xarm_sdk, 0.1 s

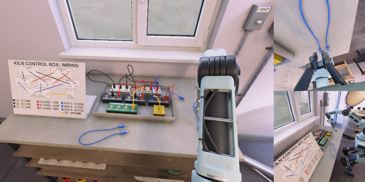R 492 -147 68, -59 10 -80, -15 -99 -1, 17. Base. Camera 6 142 588, 77 6 -63, 8 -100 0
arm.set_servo_cartesian([492.0, -147.2, 68.4, -179.0, 36.6, -8.0])
arm.set_gripper_position(105)
base.move(0.0, 0.0, 0.0)

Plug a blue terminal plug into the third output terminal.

arm.set_servo_cartesian([491.1, -148.3, 53.4, -180.2, 36.4, -8.7])
base.move(0.0, 0.2, 0.0)
